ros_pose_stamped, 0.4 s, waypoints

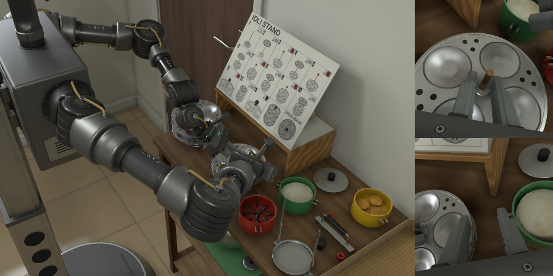R 565 -363 976, 70 31 -64, 41 -91 0, 34. L 535 -248 939, 54 -55 -64, -71 -70 0, 19. Base. Camera -102 -1129 1962, 38 65 -65, 86 -51 0
right_pose: {position: {x: 0.5646, y: -0.3633, z: 0.9757}, orientation: {x: -0.886, y: -0.192, z: -0.413, w: 0.088}}
right_gripper: {position: 0.0341}
left_pose: {position: {x: 0.5351, y: -0.2485, z: 0.9395}, orientation: {x: 0.835, y: -0.350, z: 0.391, w: 0.162}}
left_gripper: {position: 0.0193}
base: {forward: 0.0000, left: 0.0000, turn_left: 0.000}

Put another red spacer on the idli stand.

right_pose: {position: {x: 0.6175, y: -0.4630, z: 0.9756}, orientation: {x: -0.935, y: -0.155, z: -0.313, w: 0.058}}
right_gripper: {position: 0.0301}
left_pose: {position: {x: 0.5340, y: -0.2332, z: 1.0554}, orientation: {x: 0.840, y: -0.340, z: 0.393, w: 0.158}}
left_gripper: {position: 0.0000}
base: {forward: 0.0002, left: 0.0000, turn_left: 0.000}
